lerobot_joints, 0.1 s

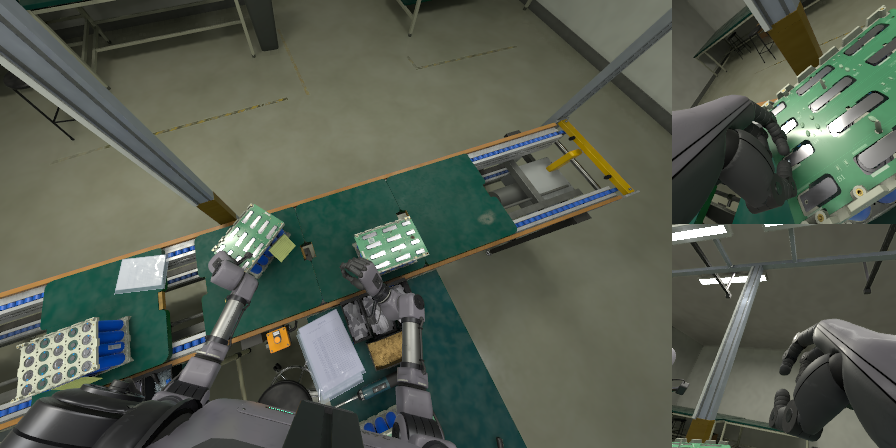R joints -13 -2 86 118 -71 -97, 346 22 1107, 28 93 -24, 38 12 92, 7, tips 16 31 108, 22 62 109, 5 43 74, -11 40 66, -27 38 59. L joints -20 13 90 -26 -60 83, 306 441 947, 1 -1 -100, -40 -91 1, 0, tips 16 -36 108, 22 -57 110, 5 -44 74, -11 -40 66, -27 -38 59. Torso joints 742. Base. Camera 215 11 1829, 35 7 -93, 20 -98 0
{"right_j1.pos": -12.8, "right_j2.pos": -2.2, "right_j3.pos": 86.1, "right_j4.pos": 118.3, "right_j5.pos": -70.5, "right_j6.pos": -97.5, "right_grip.pos": 7, "right_thumb_x.pos": 15.7, "right_thumb_y.pos": 30.7, "right_thumb_z.pos": 108.0, "right_index_x.pos": 22.3, "right_index_y.pos": 62.2, "right_index_z.pos": 109.4, "right_middle_x.pos": 5.0, "right_middle_y.pos": 43.3, "right_middle_z.pos": 74.0, "right_ring_x.pos": -11.3, "right_ring_y.pos": 39.8, "right_ring_z.pos": 65.6, "right_little_x.pos": -27.0, "right_little_y.pos": 37.5, "right_little_z.pos": 59.0, "left_j1.pos": -19.8, "left_j2.pos": 12.7, "left_j3.pos": 90.1, "left_j4.pos": -26.3, "left_j5.pos": -59.7, "left_j6.pos": 83.5, "left_grip.pos": 0, "left_thumb_x.pos": 15.9, "left_thumb_y.pos": -36.0, "left_thumb_z.pos": 108.0, "left_index_x.pos": 21.7, "left_index_y.pos": -56.7, "left_index_z.pos": 109.6, "left_middle_x.pos": 5.0, "left_middle_y.pos": -43.9, "left_middle_z.pos": 74.2, "left_ring_x.pos": -11.3, "left_ring_y.pos": -40.1, "left_ring_z.pos": 66.2, "left_little_x.pos": -27.1, "left_little_y.pos": -37.8, "left_little_z.pos": 59.0, "t1.pos": 741.7, "forward.pos": 0.0, "left.pos": 0.0, "turn_left.pos": 0.0}

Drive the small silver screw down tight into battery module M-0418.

{"right_j1.pos": -12.7, "right_j2.pos": -2.2, "right_j3.pos": 86.0, "right_j4.pos": 118.2, "right_j5.pos": -70.6, "right_j6.pos": -97.4, "right_grip.pos": 8, "right_thumb_x.pos": 16.1, "right_thumb_y.pos": 31.3, "right_thumb_z.pos": 108.5, "right_index_x.pos": 22.3, "right_index_y.pos": 62.7, "right_index_z.pos": 108.9, "right_middle_x.pos": 5.0, "right_middle_y.pos": 43.6, "right_middle_z.pos": 73.5, "right_ring_x.pos": -11.5, "right_ring_y.pos": 39.7, "right_ring_z.pos": 65.7, "right_little_x.pos": -27.3, "right_little_y.pos": 37.4, "right_little_z.pos": 59.1, "left_j1.pos": -11.4, "left_j2.pos": 8.9, "left_j3.pos": 84.3, "left_j4.pos": -28.5, "left_j5.pos": -79.1, "left_j6.pos": 103.6, "left_grip.pos": 0, "left_thumb_x.pos": 15.9, "left_thumb_y.pos": -36.1, "left_thumb_z.pos": 107.1, "left_index_x.pos": 21.7, "left_index_y.pos": -56.9, "left_index_z.pos": 109.7, "left_middle_x.pos": 5.0, "left_middle_y.pos": -44.0, "left_middle_z.pos": 74.2, "left_ring_x.pos": -11.3, "left_ring_y.pos": -40.1, "left_ring_z.pos": 66.6, "left_little_x.pos": -27.5, "left_little_y.pos": -38.0, "left_little_z.pos": 58.3, "t1.pos": 741.7, "forward.pos": 0.1, "left.pos": 0.1, "turn_left.pos": 0.0}
